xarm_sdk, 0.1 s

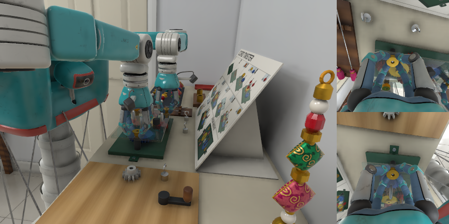R 379 -115 63, 0 1 -100, -86 51 0, 20, tips 0 -17 123, 17 0 122, 0 16 122, -17 0 123. L 403 83 66, 0 0 -100, 91 -42 0, 20, tips 0 16 123, 17 0 122, 0 -17 122, -16 0 123. Base. Camera 595 -604 314, -24 91 -34, 96 27 3
right.set_servo_cartesian([378.6, -114.9, 63.1, 179.8, 0.5, -120.6])
right.set_gripper_position(134)
right.move_thumb(0.0, -16.9, 122.5)
right.move_index(16.5, 0.0, 122.3)
right.move_middle(0.0, 16.3, 121.9)
right.move_ring(-16.6, 0.0, 122.6)
left.set_servo_cartesian([403.0, 83.3, 65.9, 179.8, 0.0, 64.9])
left.set_gripper_position(134)
left.move_thumb(0.0, 16.1, 123.0)
left.move_index(17.2, 0.0, 122.1)
left.move_middle(0.0, -17.2, 122.2)
left.move_ring(-16.2, 0.0, 123.0)
base.move(0.0, 0.0, 0.0)

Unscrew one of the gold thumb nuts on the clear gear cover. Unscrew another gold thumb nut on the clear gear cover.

right.set_servo_cartesian([380.0, -116.3, 62.6, 180.2, 0.3, -90.6])
right.set_gripper_position(33)
right.move_thumb(0.0, -2.5, 115.0)
right.move_index(-4.6, 0.0, 110.1)
right.move_middle(0.0, -2.4, 111.3)
right.move_ring(4.6, 0.0, 110.5)
left.set_servo_cartesian([403.0, 83.9, 66.5, 179.7, -0.4, 95.4])
left.set_gripper_position(33)
left.move_thumb(0.0, 0.5, 114.9)
left.move_index(-2.5, 0.0, 111.2)
left.move_middle(0.0, 2.7, 111.4)
left.move_ring(6.7, 0.0, 110.1)
base.move(0.1, 0.0, 0.0)
